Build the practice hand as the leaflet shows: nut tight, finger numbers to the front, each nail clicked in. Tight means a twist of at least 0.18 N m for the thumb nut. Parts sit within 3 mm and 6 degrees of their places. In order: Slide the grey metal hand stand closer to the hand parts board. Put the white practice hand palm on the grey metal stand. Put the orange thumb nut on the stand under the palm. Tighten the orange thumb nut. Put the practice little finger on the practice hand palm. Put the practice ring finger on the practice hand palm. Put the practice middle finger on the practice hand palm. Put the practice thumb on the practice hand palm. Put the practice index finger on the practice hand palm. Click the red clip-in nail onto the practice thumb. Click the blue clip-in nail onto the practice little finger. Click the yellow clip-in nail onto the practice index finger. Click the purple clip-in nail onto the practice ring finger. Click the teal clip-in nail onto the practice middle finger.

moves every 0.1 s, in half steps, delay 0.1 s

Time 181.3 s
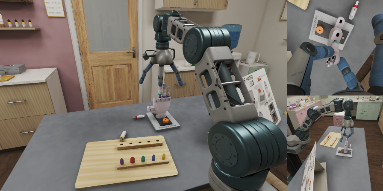C524 R520561425500600500514500599013t500484657i597500656m500517657r402500656e541511357

R500506500
R500506500
R500510500
R500512500
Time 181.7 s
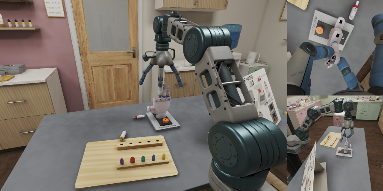C524 R520563425500600500514500599013t500484657i597500656m500517657r402500656e541511357

R502510500
R502510500
hold
R500504500
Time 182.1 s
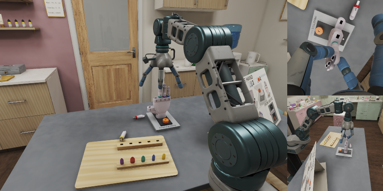C524 R520565425500600500514500599013t500484657i597500656m500517657r402500656e542510357

hold
hold
Rt500506497m500488494
Rt500502499m500496498
Rt500499500m500501500
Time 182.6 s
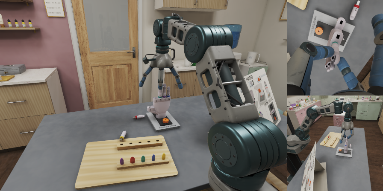C524 R520565425500600500514500599013t500484657i597500656m500516657r402500656e542510357

Rt500497500m500503500
Rt500495500m500505500
Rt500493500i512500493m500506500r487500493
Rt500495500i515500492r485500491
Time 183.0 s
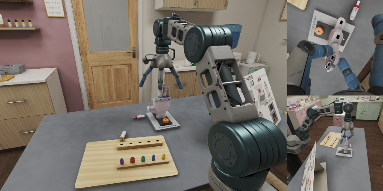C524 R520566425500600500514500599022t500480657i598500655m500520657r401500656e542510357

Ri519500488r486500491
R500498500i515500489r490500492
R500492500i511500491r489500491
R500482498t500499500i507500494m500502500r491500492
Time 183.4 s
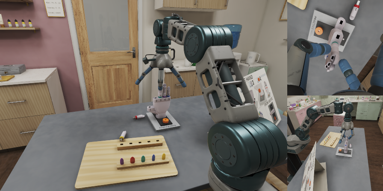C524 R520565425500600500514500599029t500476657i618500643m500524657r384500645e542510357

R493470497507498503500
R485460497513494505500r497500497
R473454497517488505500
R463456499520482506500r499500500
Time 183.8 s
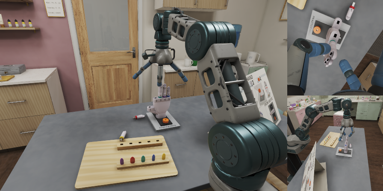C524 R518558425498600507511494599032t500475657i623500639m500526657r377500638e542508354

R450474504517472505500
R442492506515466501500
R436508509512464500500
R432522507512466498500
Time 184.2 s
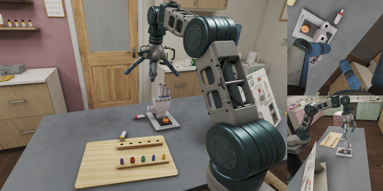C524 R507554426493598517491482598032t500475657i623500638m500526657r376500638e539506350

R445548509505470497500e475514507
R455576509497476495500e478524523
R473598509489486494500
R485608507484494493500
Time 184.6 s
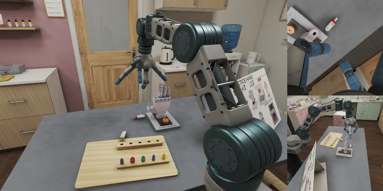C524 R496566428492598517471482594032t500475657i623500638m500526657r376500638e533509351

R495610505484500491500
R499608504485502489500
R496598501489500488500
R498582500493500487500
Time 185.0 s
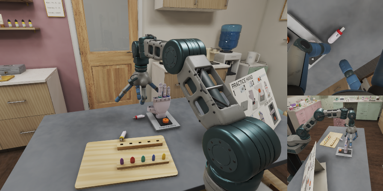C524 R495589428500600505469495595032t500475657i623500638m500526657r376500638e528519359

R500564500498500488500
R498548500498500492500
R498526498
hold
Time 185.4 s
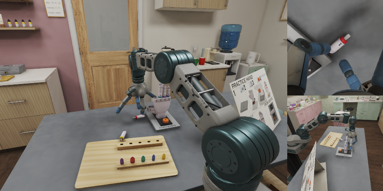C524 R495602428506600502469500595032t500475657i623500638m500526657r376500638e522527363

hold
hold
hold
R502514500
R502528500
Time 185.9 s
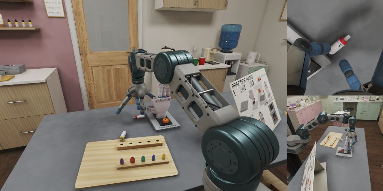C524 R495602428506600502469500595032t500475657i623500638m500526657r376500638e522527363

R502536502
R500536502
R500530500
R500524500
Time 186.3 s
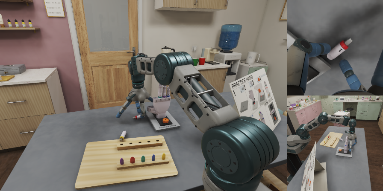C524 R495609428506600502469500595032t500475657i623500638m500526657r376500638e522529364

R500512500
hold
Rt500499501
Rt500503501m500496501
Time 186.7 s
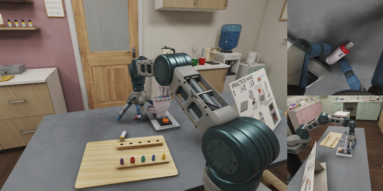C524 R495612428506600502469500595032t500475657i623500638m500526657r376500638e522529364

Rt500504500
Rt500505500m500495500
Rt500505500m500494500
R502504500500500498500t500505500m500494500
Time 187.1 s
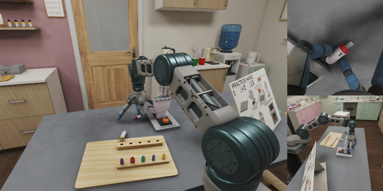C524 R495611428506600503469500595023t500480657i623500638m500522658r376500638e522529364

Rt500505500m500495500
Rt500501499m500498499
R500504498t500503498i499500501m500493497r501500501
Rt500506496i496500504m500489494r504500504
Rt500508496i493500506m500487493r507500506
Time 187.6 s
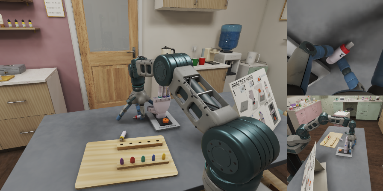C524 R495611429507600503469500595017t500482657i623500638m500518658r376500638e521530364

Rm500488494r507500506
Ri493500505r507500505
Ri493500505r507500505
Ri493500505r507500505
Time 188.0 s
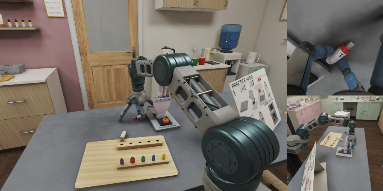C524 R495612428507600503469500595015t500483657i616500645m500517657r384500645e521530364

Ri493500505r507500505
Ri493500505r507500505
R498498500i493500504r507500505
R498490500i494500503r507500505
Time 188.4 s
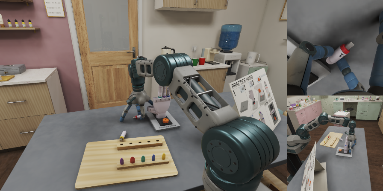C524 R496612428507600503469500595015t500483657i608500651m500517657r387500647e521530364

R498480500
R498472500i495500502r503500502
R500464500498496502500i495500502
R502454498497490505500
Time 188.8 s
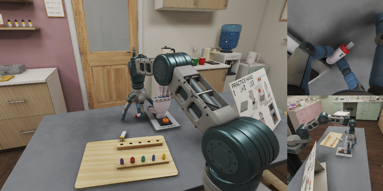C524 R495608428507600503469500595015t500483657i601500654m500517657r392500651e521529363

R503442495495482507500
R502432491496476509500
R501426485495470507500
R504424477497466505500
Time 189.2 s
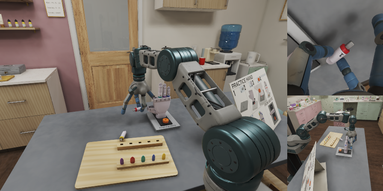C524 R495596427502600501458500591015t500483657i598500655m500517657r391500651e525524362

R502430467498462502500
R502438459498462500500
R501448453498462500500
R500456449498464500500
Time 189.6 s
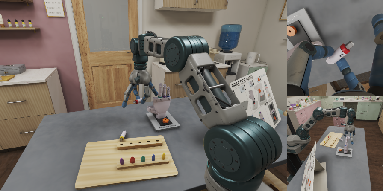C524 R495582421500600500435500576015t500483657i598500655m500517657r391500651e529516357

R503464442500464498500
R501472434500462498500
R500480431498462500500
R502486426498464500500
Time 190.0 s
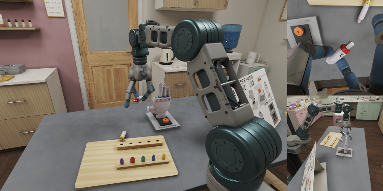C524 R496574409501600500417500556015t500483657i598500655m500517657r391500651e532506347

R503494424498464500500
R500500420500462498500
R500506420500462498500
R502512418498462500500
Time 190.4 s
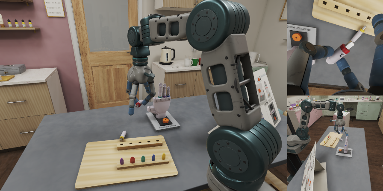C524 R496573393500600500405500532015t500483657i598500655m500517657r391500651e538499335

R502524418498464500500
R502538418498464500500
R501558422498466500500
R501576434498470500500
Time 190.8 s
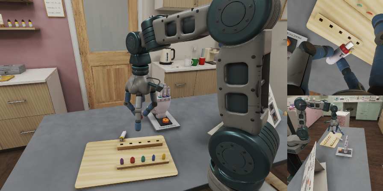C524 R496578376500600500400500505015t500483657i598500655m500517657r391500651e544495324

R501582453500478500500
R500580469500486500500
R501568484500492500500
R501554494
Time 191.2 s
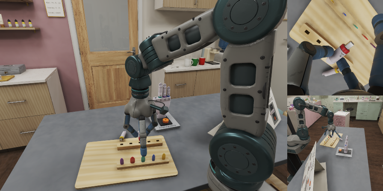C524 R496594365500600500401500488015t500483657i598500655m500517657r391500651e544495323

R502534498
R502514500
R502502500
hold
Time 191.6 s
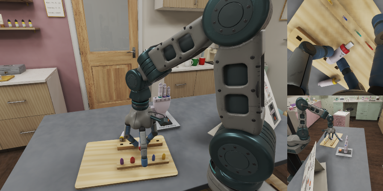C524 R496602364500600500401500486015t500483657i598500655m500517657r391500651e541496325

hold
R499508504t500506497m500490495
R499514506t500505498m500491496
R499516504m500493497r499500499
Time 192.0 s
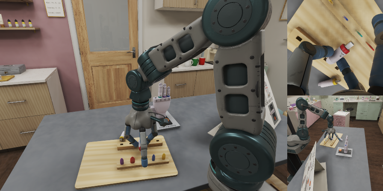C524 R496603365500600500401500486015t500483657i598500655m500517657r391500651e541496325

R500512502t500504498i502500500r498500499
R500506500i504500499m500494497r497500498
R500504498t500503499i505500498r497500498
R500504498i504500497m500494498r497500498
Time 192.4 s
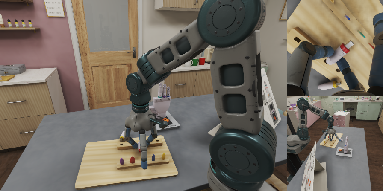C524 R496605365500600500401500486016t500483657i601500655m500518657r389500649e539496327

R500504498i504500497r497500498
R500504498i504500498m500495498
R502506498i504500498r498500498
hold
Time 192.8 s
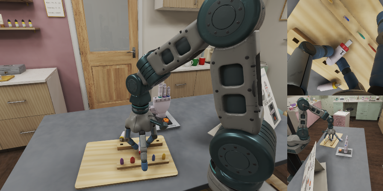C524 R496606364500600500401500486016t500482657i606500652m500518657r387500647e539496327

R500504500i502500499
R501506496r499500499
R500506492i501500499
R500504492
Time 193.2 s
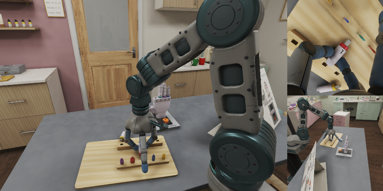C524 R496607364500600500401500486016t500482657i608500650m500518657r385500646e539496327

R501502494
R501500494
R501498494
R501496494
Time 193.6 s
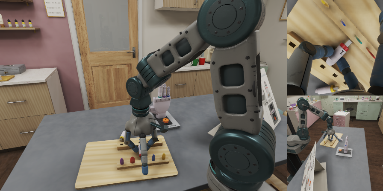C524 R496608362500600500401500486017t500482657i608500650m500518657r385500646e539496326

R501494496
R503492493
R501490494
R501490494
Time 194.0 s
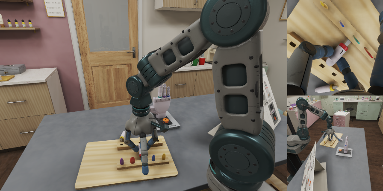C524 R497606361500600501401500486016t500482657i608500650m500518657r385500646e540496325

R501492494498500500500
R502492491
R503492493
R500492492
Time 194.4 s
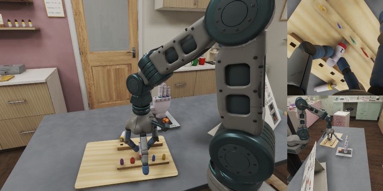C524 R497604360500600500401500486016t500482657i608500650m500518657r385500646e541495324

R500494492
R500494492
R501494494
R501494504t500503499i502500499m500496498r499500499
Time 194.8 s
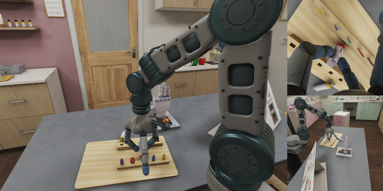C524 R497603358500600500401500486016t500482657i608500650m500518657r385500646e542495322

R499494515
R499496515i502500499
Rr501500501
Rr503500502
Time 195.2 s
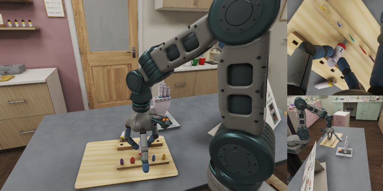C524 R497602360500600499401500486017t500482657i610500649m500518657r384500645e542495323

Rr502500501
hold
Ri501500500r502500501
hold
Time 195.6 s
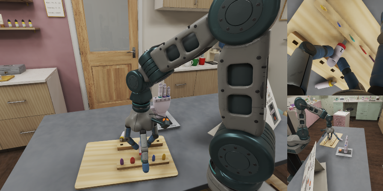C524 R497602360500600500401500486017t500482657i611500649m500518657r387500647e542495323

hold
Ri503500497
Ri505500496r501500501
hold
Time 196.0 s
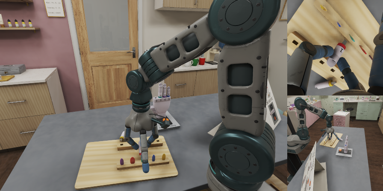C524 R497602360500600500401500486017t500482657i613500647m500518657r388500648e542495323

hold
R499506506
R500510510
R499508506
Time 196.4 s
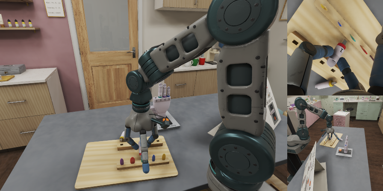C524 R497603361500600500401500486017t500482657i617500645m500518657r389500648e542495323

R500502498
R501500494
R501500494
R501500494
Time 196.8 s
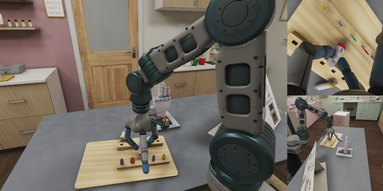C524 R497603361500600500401500486017t500482657i617500645m500518657r389500649e541495324

R501500494
R501496494
R503494493
R503492493
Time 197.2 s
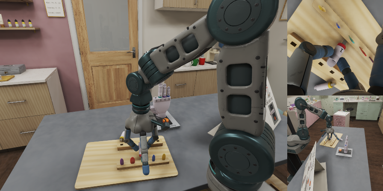C524 R497603360500600500401500486017t500482657i617500645m500518657r389500649e542495323

R503492493
R500492492
R500494490
R500494490
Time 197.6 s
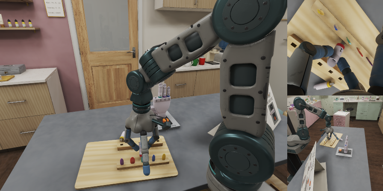C524 R497601358500600500401500486017t500482657i617500645m500518657r389500649e543495322

R502494491
R502496491
R502496489
R502496489
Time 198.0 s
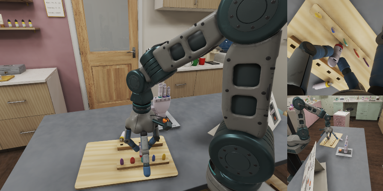C524 R497601356500600500401500486017t500483657i617500645m500518657r389500649e544494320

R502496489
R502496489
R502496487
R502496487
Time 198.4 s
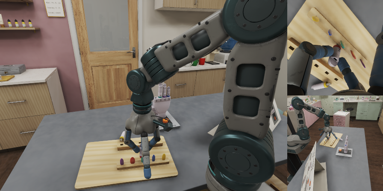C524 R498600354500600500401500486016t500483657i617500645m500518657r389500649e546494319

R500496490
R500496500
R500496508
R500496508
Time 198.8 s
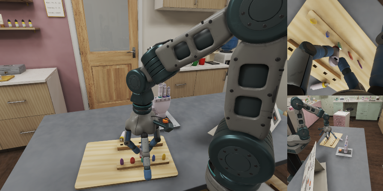C524 R498599353500600500401500486016t500483657i617500645m500518657r389500649e547494317

R499498504
hold
hold
hold
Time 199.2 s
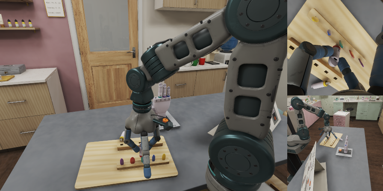C524 R498599353500600500401500486016t500483657i617500645m500518657r389500649e546494318

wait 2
R501486504502502500500
R498472513506502499500
R496470531512504500500
R491476549516508501500
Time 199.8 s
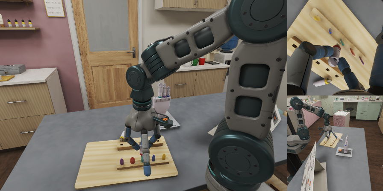C524 R498596355500600501401500487016t500483657i617500645m500518657r389500649e547494317

R491488559519510502500
R492496561519510502500t500504498i499500500m500495498r501500501
R494504550516506501500i498500501m500494498r503500502
R495510536513504502500t500505497i496500503m500493497
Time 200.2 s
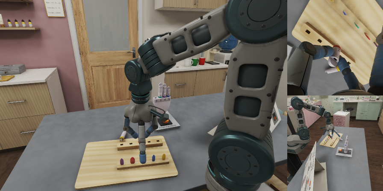C524 R496593366499599514400500493016t500483657i616500645m500518657r389500649e546494318

R497508517t500505497i493500505m500492496r503500502
R501504504502502500500t500506497i493500505m500490495r505500503
Rt500503499i493500504m500494497
R500500500t500502500i497500502m500496499r501500500
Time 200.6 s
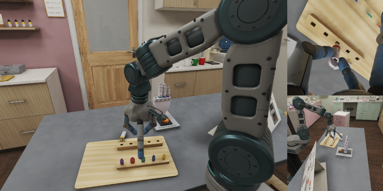C524 R495594371499598519400500496015t500484656i610500649m500518657r393500651e544494319

Rr498500499
R501498504496494503500i502500499m500496498r496500498
R502498508491484508500i502500498r496500498
R502500512485484507500
